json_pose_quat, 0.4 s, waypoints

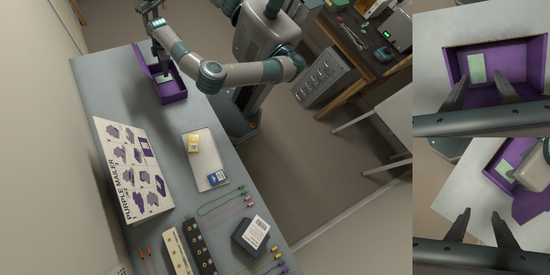R 513 -323 212, 0 0 -100, 92 40 0, 50. L 545 -161 96, 0 0 -100, 10 99 0, 58. Base. Camera 815 545 960, -28 -27 -92, -85 52 11
{"right": {"position": [0.513, -0.323, 0.212], "rotation": [0.000, 0.550, 0.835, 0.001], "gripper": 0.050}, "left": {"position": [0.545, -0.161, 0.096], "rotation": [0.002, 0.052, 0.999, 0.000], "gripper": 0.058}, "base": [0.000, 0.000, 0.000]}

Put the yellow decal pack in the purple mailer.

{"right": {"position": [0.514, -0.323, 0.212]}, "left": {"position": [0.538, -0.011, 0.131], "rotation": [0.001, -0.015, 1.000, -0.001]}}
